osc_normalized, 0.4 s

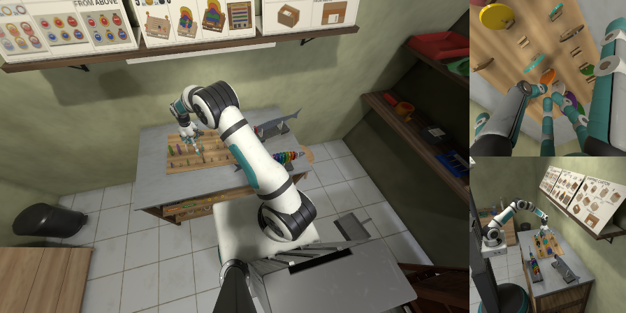R 632 289 121, 0 0 -100, 6 100 0, 13, tips 0 -14 147, 113 -37 129, 9 12 147, -9 12 147, -112 -37 129. Base. Head -14 59. Camera 9 173 896, 50 -13 -86, -24 -97 0

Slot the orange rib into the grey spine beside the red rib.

[-0.003, -0.005, -0.163, 0.000, 0.000, 0.000, 0.83, 0.000, 0.000, 0.000, 0.000, 0.000, 0.000, 0.000, 0.000, 0.000, 0.000, 0.000, 0.000, 0.000, 0.000, 0.000, 0.000, 0.000, 0.000, 0.000, 0.000]
